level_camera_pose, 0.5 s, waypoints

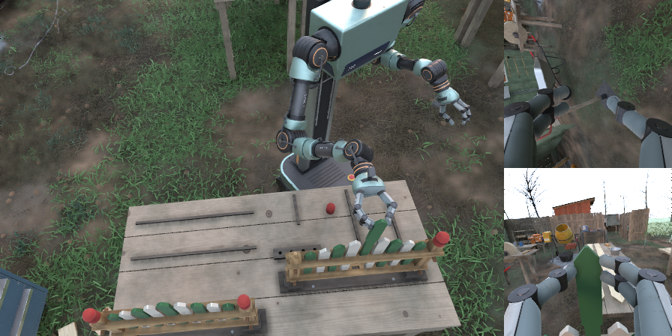R 277 858 392, 5 -1 -100, -100 2 -5, 28, tips 0 -23 145, 12 22 146, -12 23 146. L 777 1116 954, 46 64 -62, -36 77 52, 48, tips 0 33 145, 12 -32 146, -12 -32 146. Base. Camera 1323, -6 82 56, 100 8 0
R569715348505499400400502495028t500500500i500500500m500500500 L694779489546564438464577552048t500500500i500500500m500500500 B500500500

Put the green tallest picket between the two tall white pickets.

R569733348506498400400500494014t500520493i500483494m500485495 Li500499500
